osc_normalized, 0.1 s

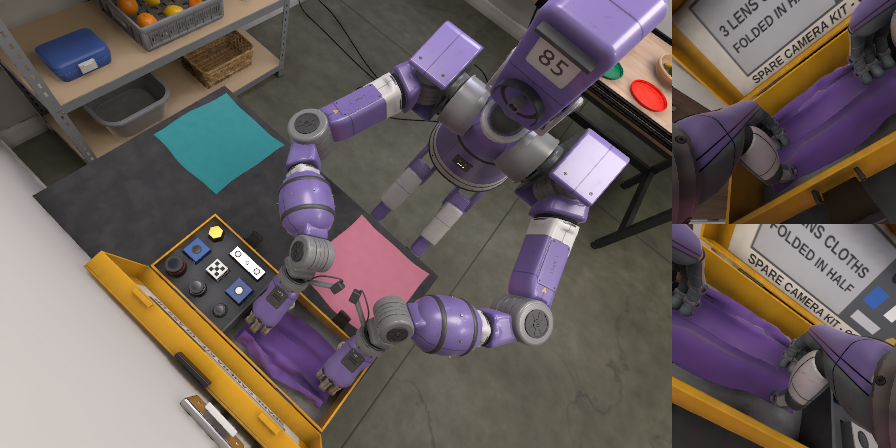R 674 -90 825, 1 0 -100, 100 1 1, 37, tips 15 21 124, 22 73 125, 4 73 125, -13 73 122. L 662 80 825, 2 0 -100, -100 -1 -2, 30, tips 15 -24 124, 21 -70 125, 4 -70 125, -13 -70 122. Base. Camera 801 -24 1663, -44 -13 -89, -64 74 21

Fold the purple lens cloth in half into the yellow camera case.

[0.001, 0.005, -0.013, 0.000, 0.000, 0.000, 0.25, 0.000, 0.000, 0.000, 0.000, 0.000, 0.000, 0.000, 0.000, 0.000, 0.000, 0.000, 0.000, 0.000, 0.000, 0.000, 0.000, 0.000, 0.000, 0.36, 0.000, 0.000, 0.000, 0.000, 0.000, 0.000, 0.000, 0.000, 0.000, 0.000, 0.000, 0.000, 0.000, 0.000, 0.000]
